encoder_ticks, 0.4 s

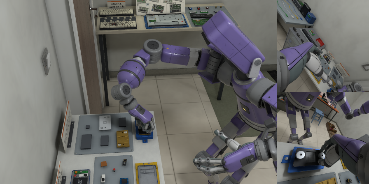R joints 136 43 -111 80 -41 81 84, 510 -174 51, 0 0 -100, -55 83 0, 25, tips 14 26 124, 24 66 125, 5 66 125, -10 43 56. L joints 92 50 -3 104 84 -88 88, 547 232 342, 18 -93 -31, -91 -28 31, 96, tips 15 12 123, 21 -106 124, 4 -106 125, -13 -107 122. Torso joints 312. Base. Camera 1032 613 1029, -41 -66 -63, -84 53 -1
3598,2540,781,2958,1576,2969,3000,25,14,26,124,24,66,125,5,66,125,-10,43,56,3090,2614,2017,3236,3007,1043,3053,96,15,12,123,21,-106,124,4,-106,125,-13,-107,122,312,0,0,2048

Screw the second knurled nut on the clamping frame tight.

3587,2352,763,2824,1469,3267,2489,26,14,26,124,24,67,125,6,67,125,-10,40,64,3090,2614,2017,3236,3008,1043,3053,96,15,12,123,21,-106,124,4,-106,125,-13,-107,122,312,0,0,2048
